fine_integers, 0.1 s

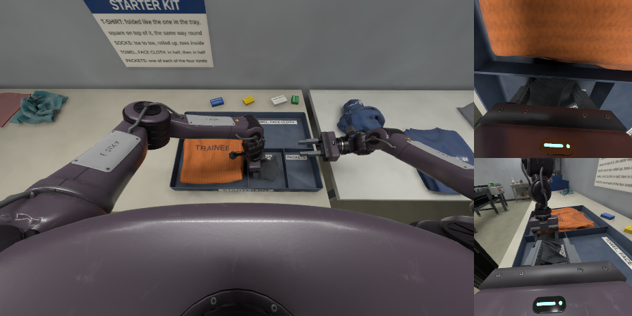R 441 -265 162, 7 97 -25, 100 -8 0, 41. L 420 -91 22, 0 -15 -99, 100 -2 1, 78. Base. Head 0 63. Camera 119 -4 713, 45 0 -89, 0 -100 0
44093,-26481,16243,-14536,-13471,-11306,4147,42010,-9142,2176,21668,21180,-1557,7781,0,0,0,-10,10998

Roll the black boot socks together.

44099,-26490,16235,-14537,-13470,-11306,4147,42017,-9145,2293,21677,21190,-1559,6781,-1,11,1,7,10994
